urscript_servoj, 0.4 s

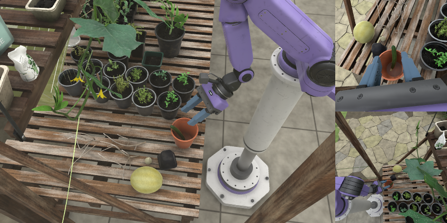R joints -48 110 55 145 143 64 -16, 332 -112 153, 71 -21 -67, -28 -96 0, 43. Camera 683 242 931, -33 -44 -84, -80 61 -1
servoj([-0.8325, 1.9177, 0.9666, 2.5273, 2.5037, 1.1094, -0.2825])
rq_move(138)

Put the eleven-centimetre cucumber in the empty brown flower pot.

servoj([-0.9173, 1.9351, 0.5897, 2.5605, 2.4105, 0.6790, -0.0080])
rq_move(41)
